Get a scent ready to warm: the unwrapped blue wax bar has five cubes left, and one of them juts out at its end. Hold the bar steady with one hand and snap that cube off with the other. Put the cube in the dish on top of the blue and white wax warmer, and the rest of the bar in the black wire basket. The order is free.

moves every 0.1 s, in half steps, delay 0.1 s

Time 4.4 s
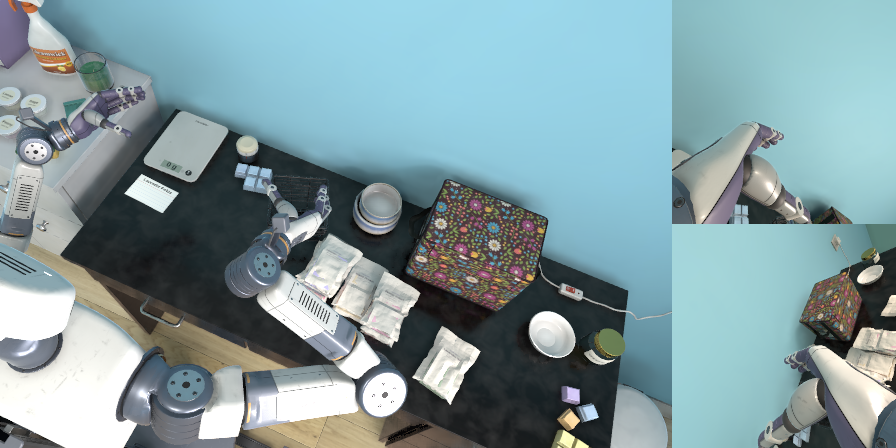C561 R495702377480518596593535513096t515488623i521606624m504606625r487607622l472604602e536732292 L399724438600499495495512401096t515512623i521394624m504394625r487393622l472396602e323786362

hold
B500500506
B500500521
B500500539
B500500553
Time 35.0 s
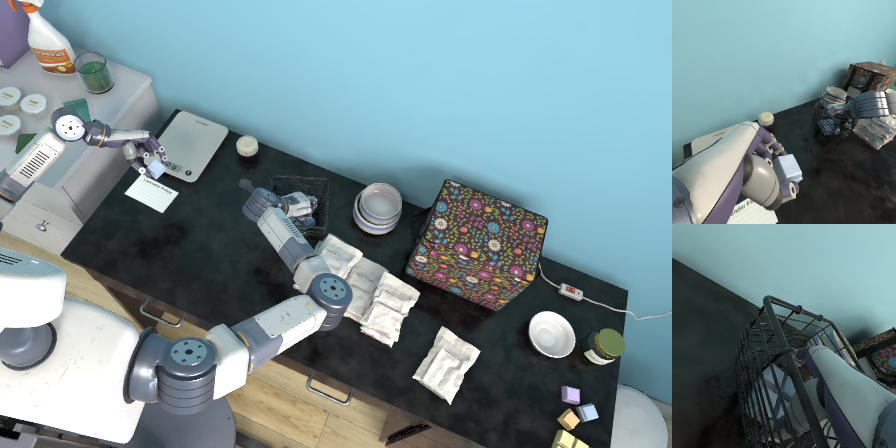C561 R496814424513599498574492567088t515495624i524598625m507598625r490541560l478540555e514752338 L403771432550575456435498424022t513481624i515432625m506455563r490457556l478458551e312762376

Rr500499503l500500502
Rr500500502l500500502
R500494500r500500501
R500480500
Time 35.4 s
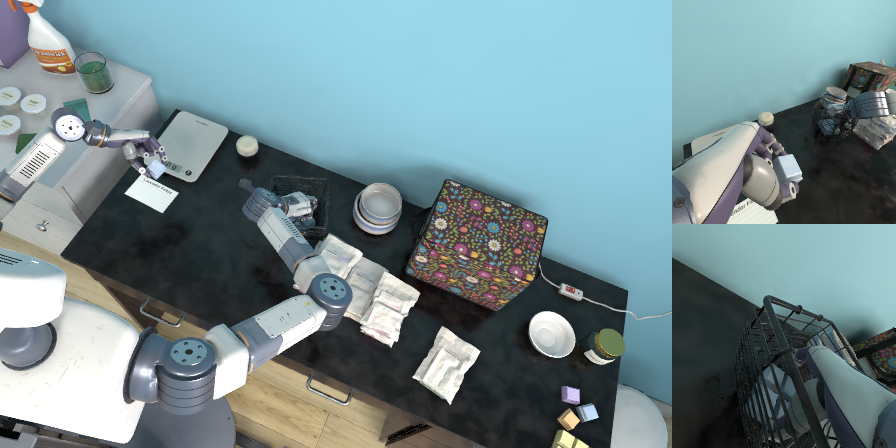C561 R496814424513599498574492567087t515496624i524598625m507598625r490540565l478540558e514752338 L403771432550575456435498424022t513481624i515432625m506455563r490457556l478458551e312762376

R501460502
R500438500l501499501
R500422500 Lt505468491
R500410500
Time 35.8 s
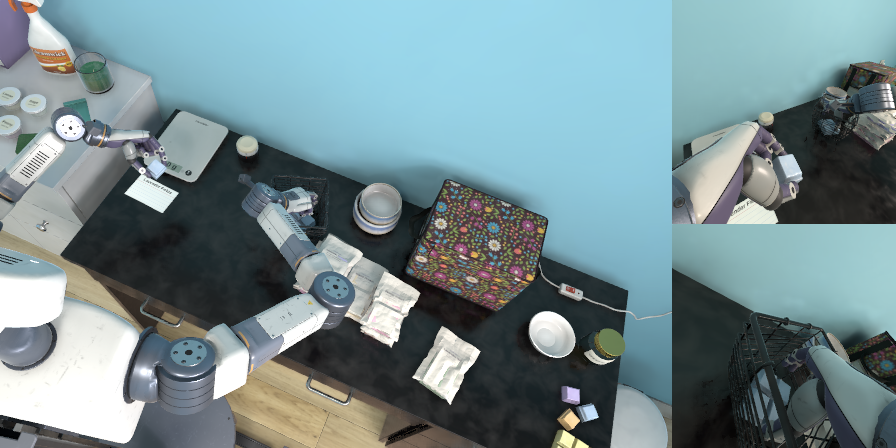C561 R496806424513599498574492567087t515496624i524598625m507598625r490540566l478540559e516749338 L403771432550575456435498424022t513481624i515432625m506455563r490457556l478458551e312762376

R500408500
R500408500
R498412489501498502500
R495416470508492505500
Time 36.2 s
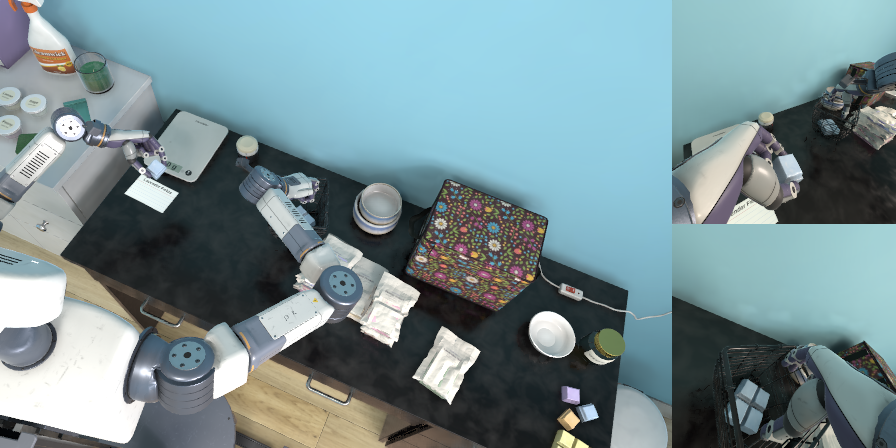C561 R496788424513599498574492567087t515496624i524598625m507598625r490540566l479539560e518742339 L403771432550575456435498424022t514481624i515433625m506455563r490457556l478458551e312762376

R492426448516486506500
R492444432523480509500 L502498499
R488460422524478511500
R487468418525476513500
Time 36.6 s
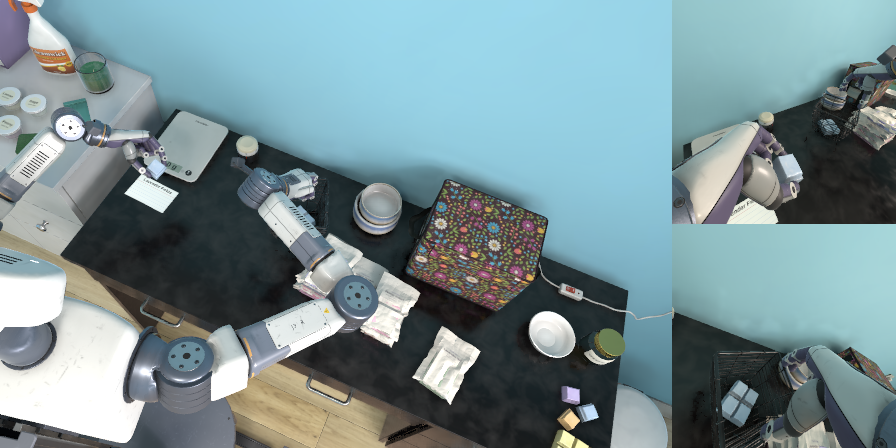C561 R494772415509599509568487573087t515496624i524598625m507598625r490540566l479539560e527736328 L403771432550575456435498424022t514481624i515433625m506455563r490457556l478458551e312762376

R487468420525476513500
R488470422525476513500
R487472432521480510500
R491480449514486507500
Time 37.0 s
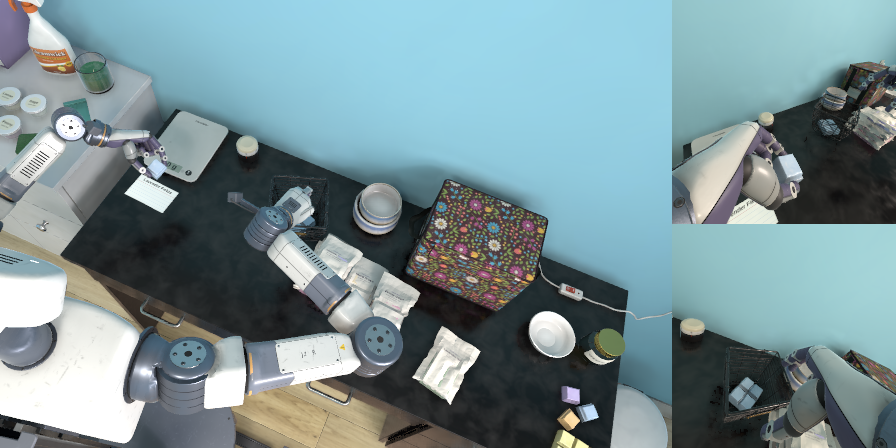C561 R491766399497596527556479580087t515496624i524598625m507598625r490540566l479539560e536730305 L403771433550575456435498424022t514481624i515433625m506455563r490457556l478458551e312762376

R495490470509492506500
R498496489505496504500
hold
hold
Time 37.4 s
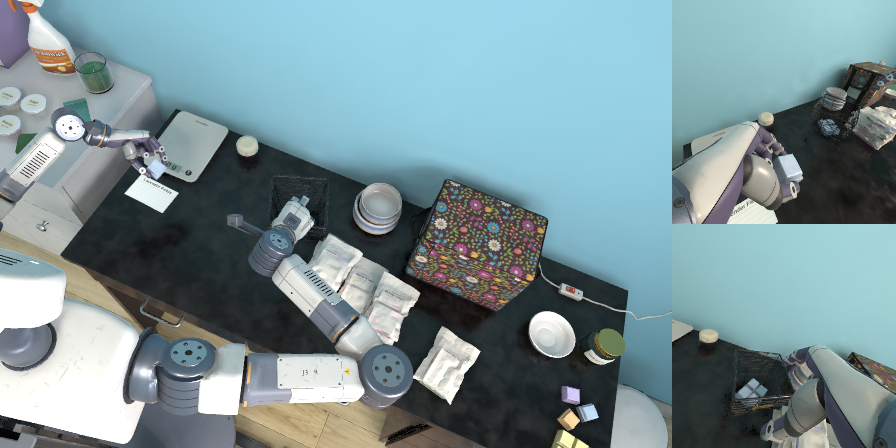C561 R490762392491593535551474582087t515496624i524598625m507598625r490540566l479539560e538725293 L403771432550575456435498424022t514481624i515433625m506455563r490457556l478458551e312762376

hold
hold
B500498495
B499494484
B497489471
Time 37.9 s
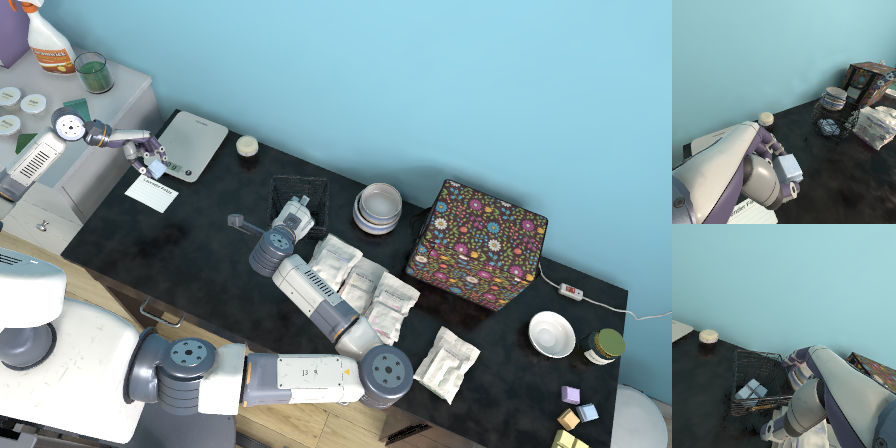C561 R490762392491593535552474582087t515496624i524598625m507598625r490540566l479539560e538725292 L403771432550575456435498424022t514481624i515433625m506455563r490457556l478458551e313762377

B497483459
B497479448
B497475439
B498473431
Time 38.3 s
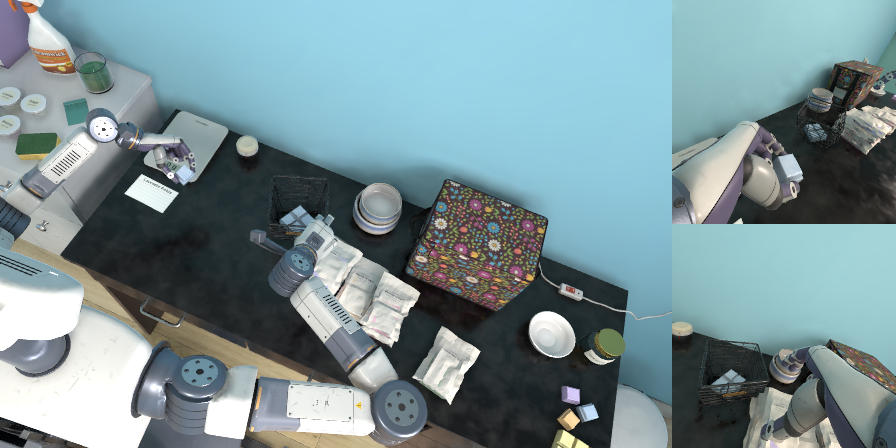C561 R507762378495593536560474576087t515496624i524598625m507598625r490540566l479539560e544725274 L426771428544575451427498432022t514481624i515433625m506455563r490457556l478458551e329762383

B499471427
B500470423
B502470421
B504471421
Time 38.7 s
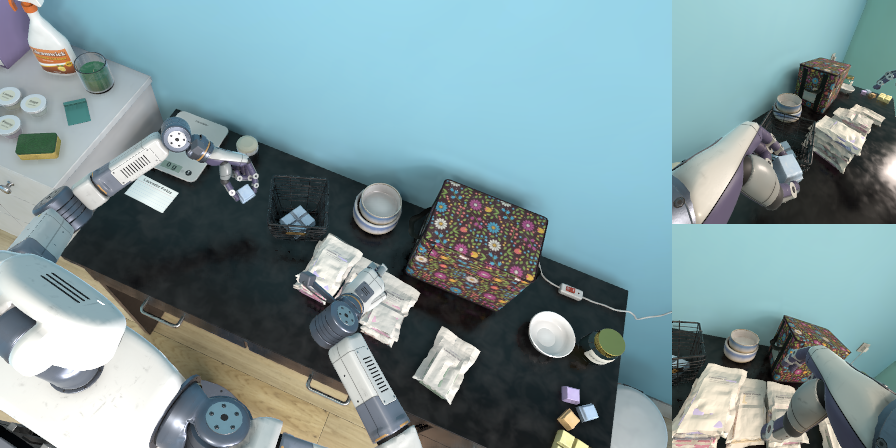C561 R537762349503593536575474561087t515496624i524598625m507598625r490540566l479539560e551725239 L468771415533575442414498449022t514481624i515433625m506455563r490457556l478458551e364762391

B505473423
B506476429
B507479437
B506483444
